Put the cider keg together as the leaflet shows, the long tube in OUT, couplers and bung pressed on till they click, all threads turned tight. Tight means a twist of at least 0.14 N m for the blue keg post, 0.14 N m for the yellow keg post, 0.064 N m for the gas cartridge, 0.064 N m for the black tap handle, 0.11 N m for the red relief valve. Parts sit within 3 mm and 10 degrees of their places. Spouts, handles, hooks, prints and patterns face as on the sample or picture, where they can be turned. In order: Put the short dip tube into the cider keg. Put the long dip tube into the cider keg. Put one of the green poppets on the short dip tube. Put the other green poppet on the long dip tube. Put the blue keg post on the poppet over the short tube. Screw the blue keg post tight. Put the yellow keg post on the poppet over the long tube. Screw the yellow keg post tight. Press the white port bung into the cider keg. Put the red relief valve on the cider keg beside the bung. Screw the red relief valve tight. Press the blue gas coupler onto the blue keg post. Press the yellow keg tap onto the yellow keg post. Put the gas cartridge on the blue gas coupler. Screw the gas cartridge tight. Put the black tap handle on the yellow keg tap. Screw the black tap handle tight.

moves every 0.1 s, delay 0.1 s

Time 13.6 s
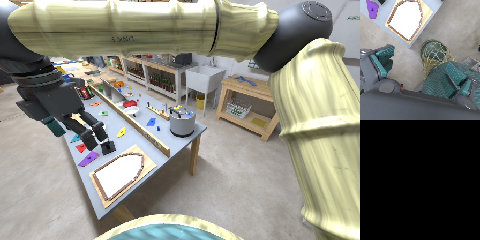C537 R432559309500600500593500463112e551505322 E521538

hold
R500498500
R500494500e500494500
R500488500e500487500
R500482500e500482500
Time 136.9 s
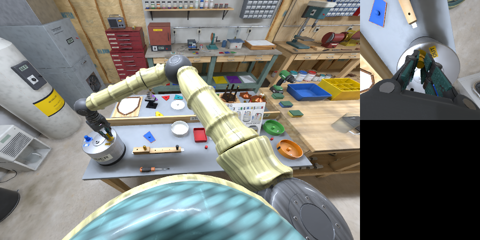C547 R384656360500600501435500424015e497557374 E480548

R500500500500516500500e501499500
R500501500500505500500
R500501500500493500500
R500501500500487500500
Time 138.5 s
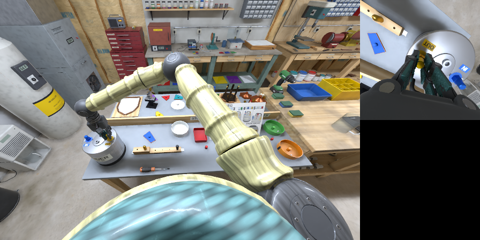C547 R384657360500600501401500488015e495555373 E480548

R501501499499552501500e497490497
R501501499499552501500e497490497
R500501499500552501500e498491497
R500501499500551501500
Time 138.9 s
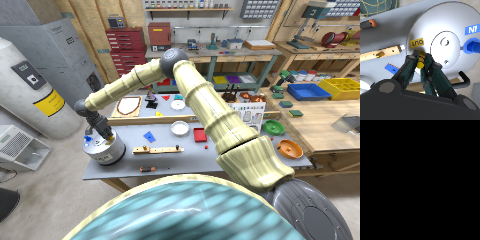C547 R384657361500600500416500554015e494551371 E480548

R500501499500551501500e496487495
R501501499500552501500
R501501499500552501500e495486494
R501501499500552501500
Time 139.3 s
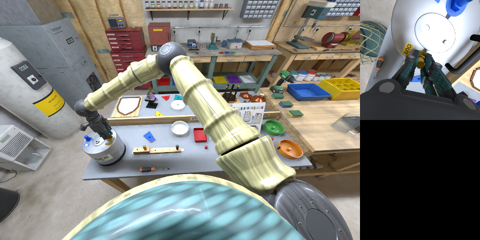C547 R384657360501600500478500598015e491546369 E480548

R500501499500551501500e494486493
R500501499500551501500
R500501499500551501500e493485491
R500501499500551501500
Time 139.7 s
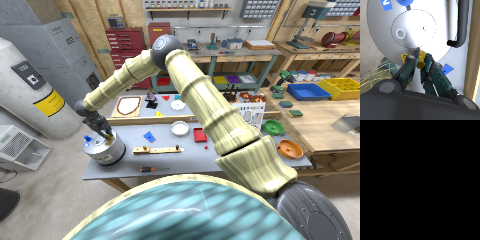C547 R384658360500600500553500585015e488540365 E480548

R500501499500551501500e492483489
R500501499500551501500
R500501499500551501500e489482486
R500501499500551501500e489484486
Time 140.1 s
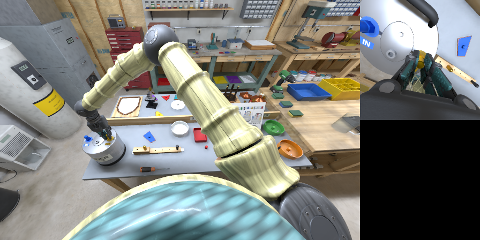C547 R384657361500600500599500514015e483530359 E480548

R500501499500551501500
R500501499500551501500e486482482
R500501499500551500500
R500501499500548501511e485485481
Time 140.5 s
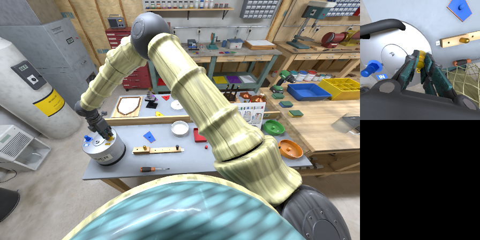C547 R384657361500600500585500448015e478525353 E480548

R500501499500532501500
R500501499500511500500
R500499500500482500500
R501500500501457500500e514513518
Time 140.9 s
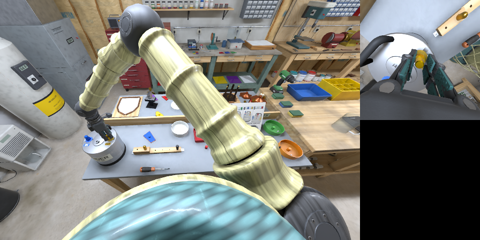C547 R384658360500600500563500422026e474520348 E480548

R501500501501447500500
R500500501500446500500e516519521
R499499500500446499500e516520520
R500500500501446499500
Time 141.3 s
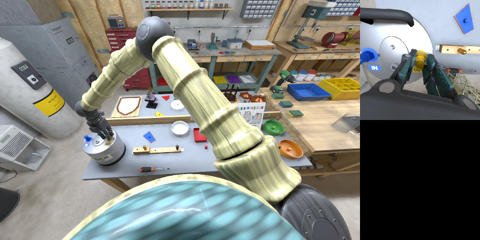C548 R384658360500600500600500491026e480527356 E480548

R500500500500446500500e513519516
R500500499500446500500e513521516
R501501500500446500500
R500501500501448500500e509517511
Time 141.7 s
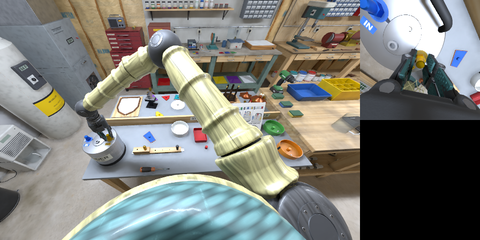C548 R384658360500600500574500567026e486536363 E480548

R499499500501448500500
R500500499500448499500e508517509
R500500500500449499500
R500501500500449500500e506515507
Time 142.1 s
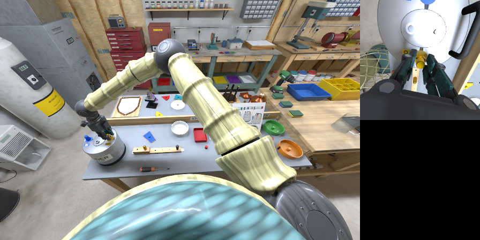C547 R384658360500600500504500600026e490543368 E480548

R500500500501448500500e507514507
R500500499501448500500
R500500500500449500500e505512505
R500500500500448500500e506515506
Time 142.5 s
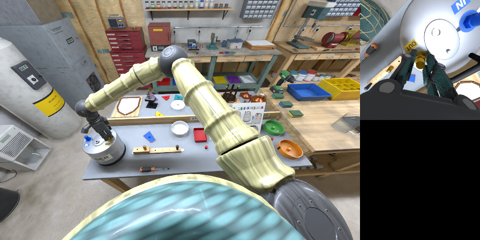C547 R384658360500600500432500573026e493549370 E480548

R501500500500448499500
R500499500501448500500e504511504
R500500499501449500500
R500501499500449500500e503510503
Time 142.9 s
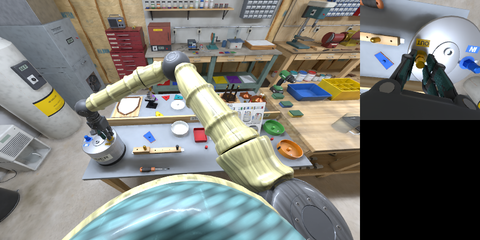C547 R384658360500600500400500502026e495554373 E480548

R500500500500449500500e505511504
R500500500500450500500
R500500500501450499500e503508502
R500500499501450499500
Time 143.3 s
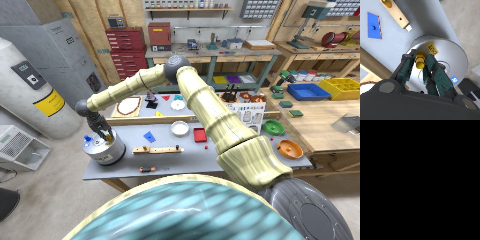C547 R384658360500600500434500425026e497559374 E480548

R500500500500453500484e502508502
R499499500500467500500
R500500500500484500500
R500500499500494500500
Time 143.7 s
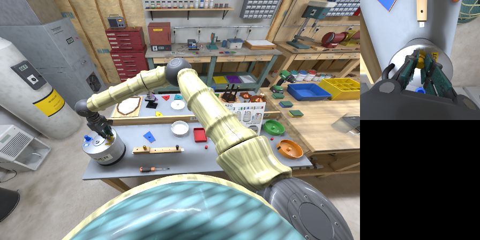C548 R384658360500600500477500403016e497561374 E480548

hold
R501500499500500500494
hold
hold
hold
